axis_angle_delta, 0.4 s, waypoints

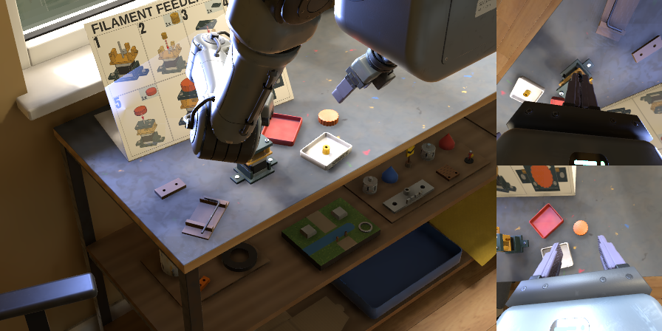R 389 -215 125, 53 5 -85, 9 -100 0, 67. L 406 47 91, 0 0 -100, 77 63 0, 6. Base. Camera -629 799 1148, 61 -44 -66, -60 -80 -2

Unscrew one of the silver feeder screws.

right position: 0.0 0.0 0.0; rotation: 0.39 -0.62 -0.68 0.7
left position: 0.1 0.1 -0.2; rotation: 0.00 0.00 1.00 53.4; gripper: 0.0
base: 0.0 0.1 0.0
